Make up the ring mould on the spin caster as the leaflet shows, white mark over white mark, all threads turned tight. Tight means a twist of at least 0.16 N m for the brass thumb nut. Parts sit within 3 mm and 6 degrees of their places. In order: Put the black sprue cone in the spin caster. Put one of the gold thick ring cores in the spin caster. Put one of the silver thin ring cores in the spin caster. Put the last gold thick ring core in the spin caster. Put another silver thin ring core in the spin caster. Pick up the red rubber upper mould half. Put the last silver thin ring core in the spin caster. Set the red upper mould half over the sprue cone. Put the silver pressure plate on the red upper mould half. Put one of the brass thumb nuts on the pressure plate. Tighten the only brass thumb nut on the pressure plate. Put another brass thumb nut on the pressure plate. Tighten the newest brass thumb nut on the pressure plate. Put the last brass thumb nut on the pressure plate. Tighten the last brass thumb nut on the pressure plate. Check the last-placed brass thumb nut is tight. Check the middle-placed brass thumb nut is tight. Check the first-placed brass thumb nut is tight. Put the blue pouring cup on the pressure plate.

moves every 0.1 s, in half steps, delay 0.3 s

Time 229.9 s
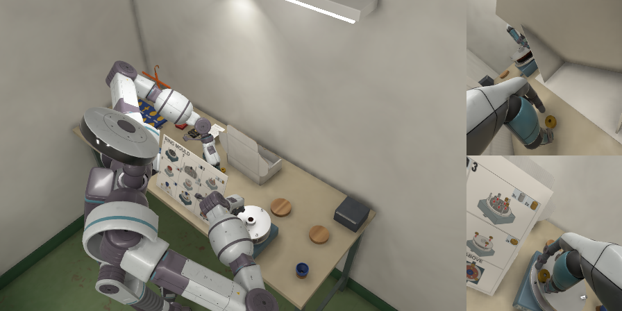C545 R490869524500600500572500569000t503543653i540572654m509555587e511818396 L463891609500600500451500587025t521474653i522411655m509446593e363772653

Rt512506499i495494497
Rt513506498i493495497
Rt514506498i492494497
Rt515508498i493493497
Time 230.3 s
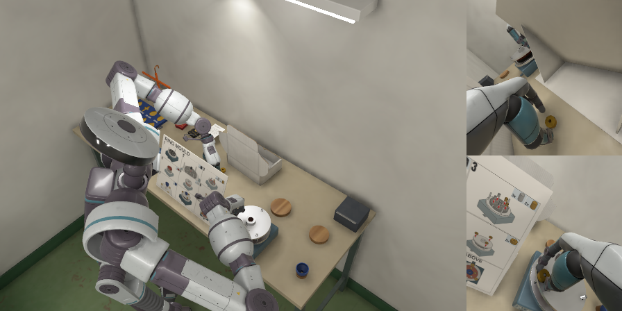C545 R490869524500600500572500570000t505543653i538572654m509555587e511818396 L463891609500600500451500587025t521474653i522411655m509446593e363772653

Rt515509498i494492497
Rt514511497i495491497
Rt511512497
Rt504499500i497502500
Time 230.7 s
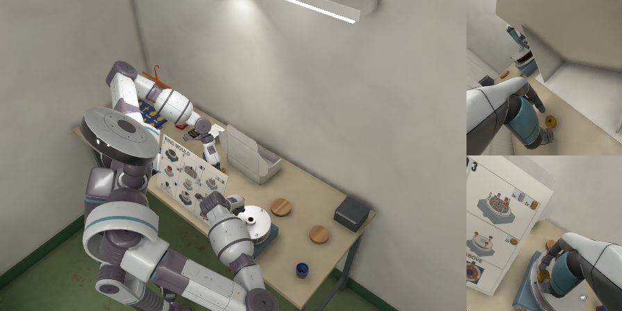C545 R490869524500600500572500570009t512538653i529578655m509555587e511818396 L463891609500600500451500587025t521474653i522411655m509446593e363772653

Rt502496500i499505500
Rt500496500i501504500
Rt494499500i506502500
Rt487503499i513498500
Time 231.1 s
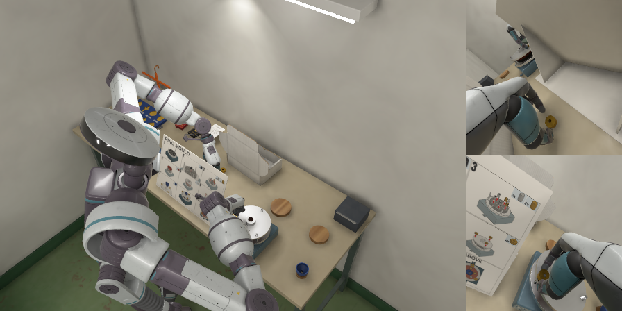C545 R490869524500600501572499570013t520535654i524581655m509555587e511818396 L463891609500600500451500587025t521474653i522411655m509446593e363772653

Rt483508499i515493500
Rt487510500i511491500
Rt495510500i503491499
Rt505512499i497490498
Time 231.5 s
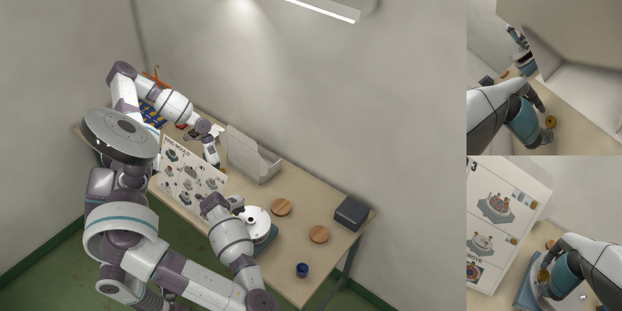C545 R490870524500600501572500570014t511534653i534582655m509555587e511818396 L463891609500600500451500587025t521474653i522411655m509446593e363772653

Rt510513499i494489497
Rt511508500i495492498
Rt511507500i495493498
Rt512506499i495494497
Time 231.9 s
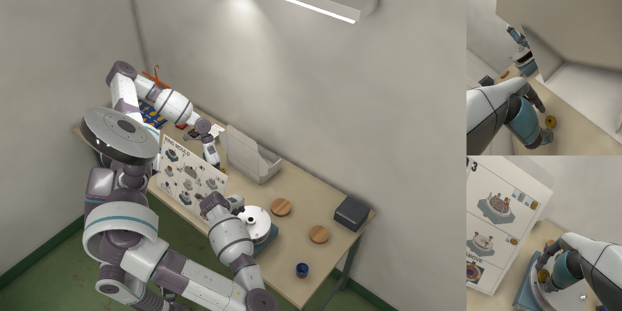C545 R490869524500600500572500569000t504544654i540572654m509555587e511818396 L463891609500600500451500587025t521474653i522411655m509446593e363772653

Rt513506498i494494497
Rt514507498i493494497
R500502500t515508498i493493497
Rt515509498i493492497
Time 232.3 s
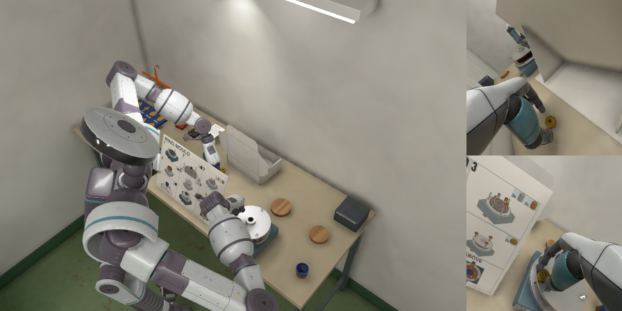C545 R490869524500600500572500570002t506542653i537573655m509555587e511818396 L463891609500600500451500587025t521474653i522411655m509446593e363772653

Rt515510497i494491496
Rt513511497i495490497
Rt506500500i497501500
Rt503497500i499504500
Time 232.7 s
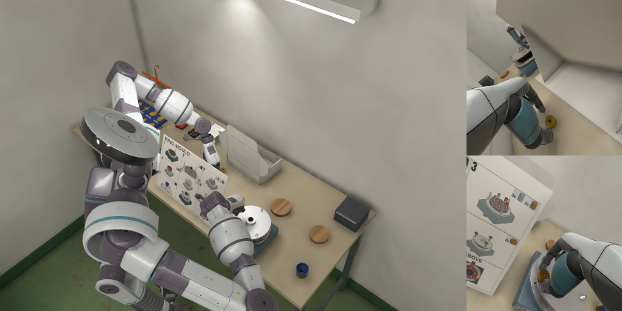C545 R491869524500600500572500570009t514537654i528578655m509555587e511818396 L463891609500600500451500587025t521474653i522411655m509446593e363772653

Rt501496500i500505500
Rt497497500i504503500
Rt489501499i510500500
Rt484506499i515495500
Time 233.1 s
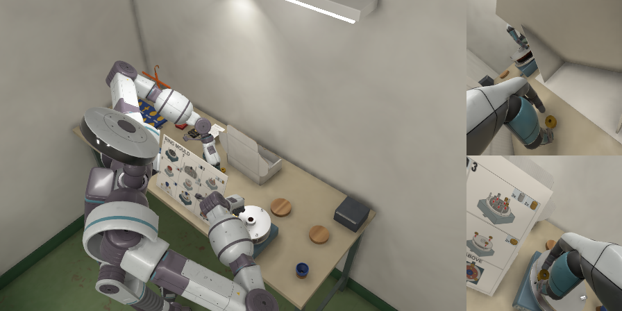C545 R490870524500600501572499570014t521534654i524582655m509555587e511818396 L463891609500600500451500587025t521474653i522411655m509446593e363772653

Rt484510500i514491500
Rt492510500i507491500
Rt501512499i499490498
Rt508513499i494489497
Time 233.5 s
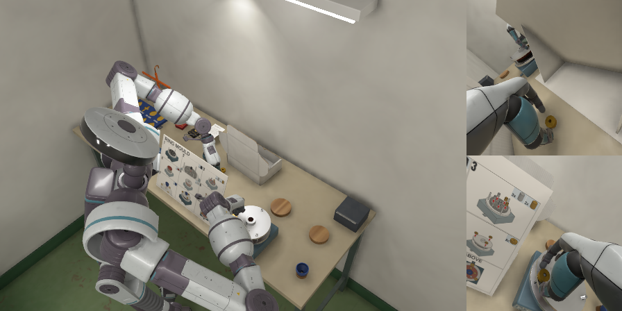C545 R490870524500600501572500570012t508535653i537580655m509555587e511818396 L463891609500600500451500587025t521474653i522411655m509446593e363772653

Rt510512499i494490497
Rt511507500i495493498
Ri495494498
Rt512506499i494494497
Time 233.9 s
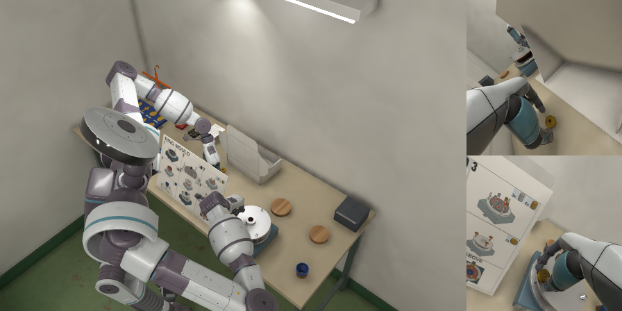C545 R490869523500600500572500569000t504544653i539571654m509555587e511818396 L463891609500600500451500587025t521474653i522411655m509446593e363772653

Rt513506498i493494497
Rt515507498i493494497
Rt515508498i493493497
Rt515510497i494491497
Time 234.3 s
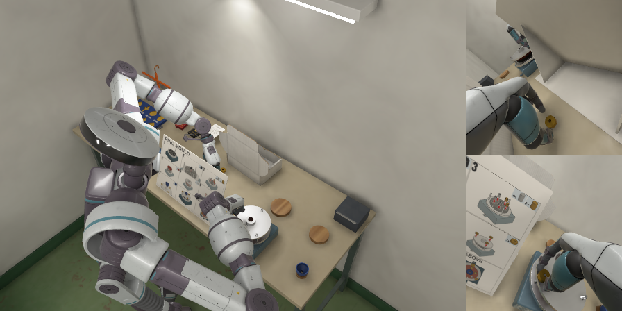C545 R490869524500600500572500570003t506542653i536574655m509555587e511818396 L463891609500600500451500587025t521474653i522411655m509446593e363772653

Rt513512497i495490497
hold
Rt502499499i497503499
Rt500496499i499505500
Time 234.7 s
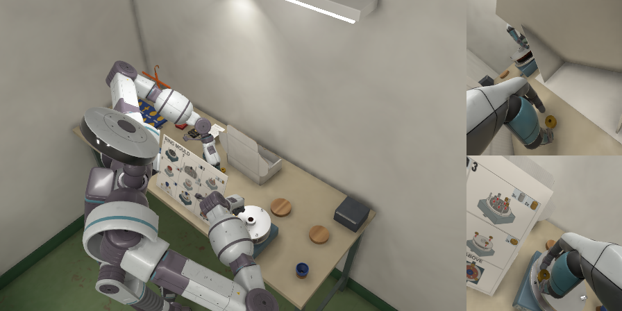C545 R490869524500600501572500570011t517536654i527579655m509555587e511818396 L463891609500600500451500587025t521474653i522411655m509446593e363772653

Rt498497499i502504500
Rt492500500i508501500
Rt485505500i514497500
Rt483509500i515492500
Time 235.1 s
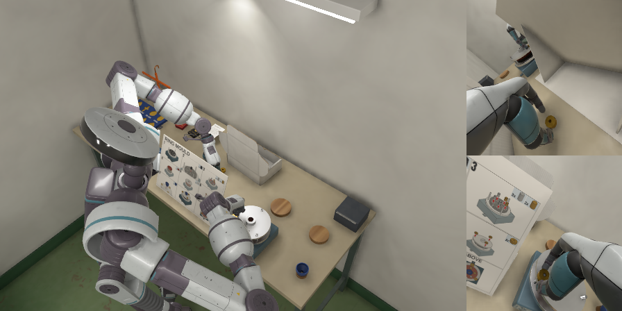C545 R490870524500600501572499570016t521533653i523582654m509555587e511818396 L463891609500600500451500587025t521474653i522411655m509446593e363772653

Rt489510500i510491500
Rt497511499i502491499
Rt506512499i496490498
Rt510513499i493489497
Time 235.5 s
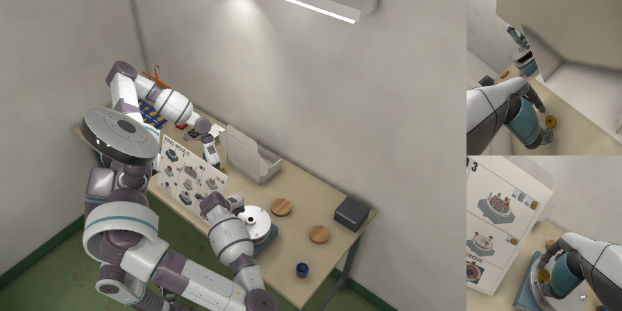C545 R490869524500600500572500570010t505537654i540578655m509555587e511818396 L463891609500600500451500587025t521474653i522411655m509446593e363772653

Rt511508500i495493498
Rt511507500i495494498
Rt512506499i495495498
Rt513507498i494495497
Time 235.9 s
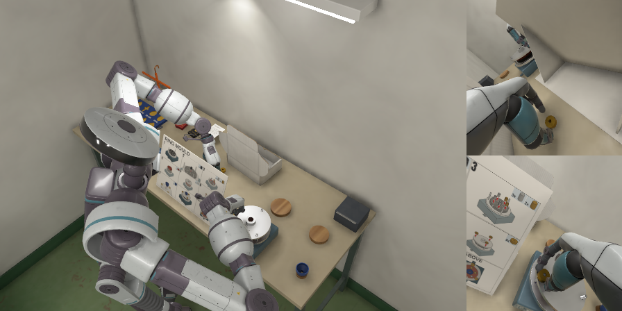C545 R490869523500600500572500570000t504544653i538571654m509555587e511818396 L463891609500600500451500587025t521474653i522411655m509446593e363772653

Rt514507498i494494497
Rt514508498i493493497
Rt514509497i493492497
Rt513510497i494491497
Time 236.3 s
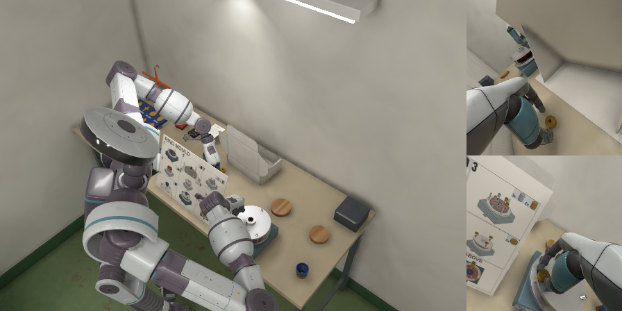C545 R490869524500600500572500570004t508541653i534575655m509555587e511818396 L463891609500600500451500587025t521474653i522411655m509446593e363772653

Rt511512497
Rt504499500i497503500
Rt503497500i499505500
Rt501496499i500505500
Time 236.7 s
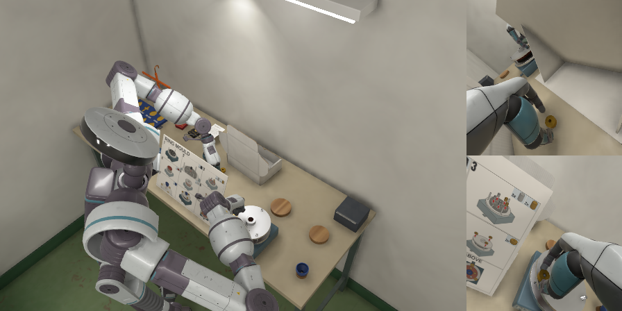C545 R491870524500600501572499570010t518536654i525578655m509555587e511818396 L463891609500600500451500587025t521474653i522411655m509446593e363772653

Rt495498499i505503500
Rt487502500i511499500
Rt483507500i515494500
Rt486509500i514492500
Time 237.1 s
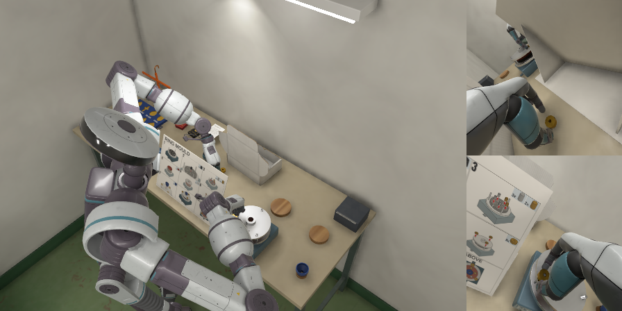C545 R490870524500600501572499570016t521533653i524583654m509555587e511818396 L463891609500600500451500587025t521474653i522411655m509446593e363772653

Rt494510499i506491499
Rt503512499i498490498
Rt509513499i493488497
Rt511508500i494492498
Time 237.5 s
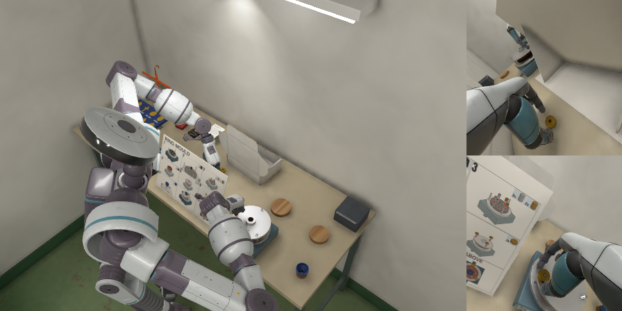C545 R490869524500600500572500569007t503538654i542577655m509555587e511818396 L463891609500600500451500587025t521474653i522411655m509446593e363772653

Rt510507500i495494498
Rt511506499i495494498
Rt512506499i495495498
Rt513507498i494495497
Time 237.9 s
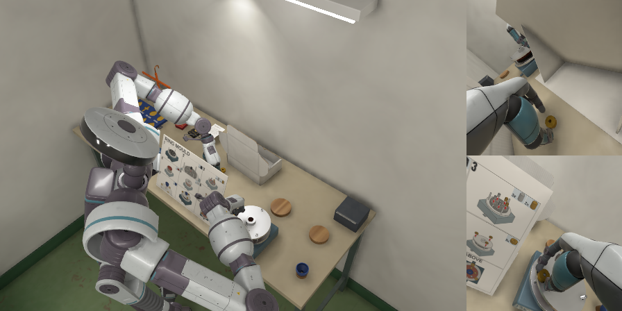C545 R490869524500600500572500570000t505544653i538571654m509555587e511818396 L463891609500600500451500587025t521474653i522411655m509446593e363772653

Rt514508498i493494497
Rt514509498i493493497
Rt514510497i493492497
Rt513511497
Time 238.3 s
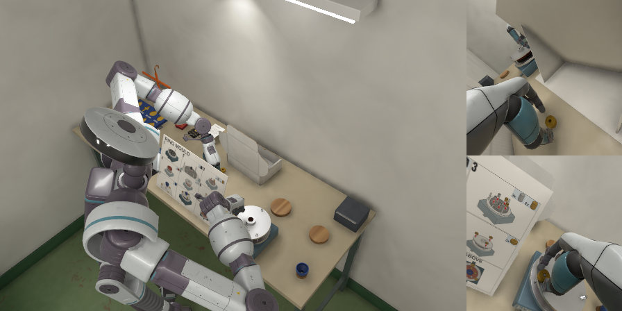C545 R490869524500600500572500570005t509540653i533576655m509555587e511818396 L463891609500600500451500587025t521474653i522411655m509446593e363772653

Rt508499500i496502500
Rt506497500i498504500
Rt504496500i499506500
Rt499497500i503504500
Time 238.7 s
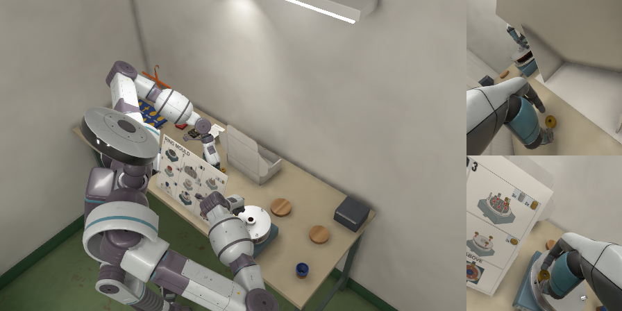C545 R490870524500600501572500570010t516537653i525578654m509555587e511818396 L463891609500600500451500587025t521474653i522411655m509446593e363772653

R500502500t491500500i509501500
Rt484505500i514495500
Rt484509500i515491500
Rt490510499i509491500
